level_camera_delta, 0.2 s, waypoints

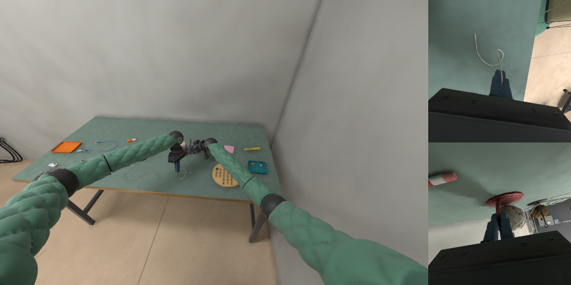R -175 734 800, -75 52 40, -49 -4 -87, 7. L -225 731 595, -4 94 -34, -34 -33 -88, 0. Camera 788, 0 65 76, 100 0 0

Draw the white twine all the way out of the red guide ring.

R500499500500500500493 L500526505501497500500
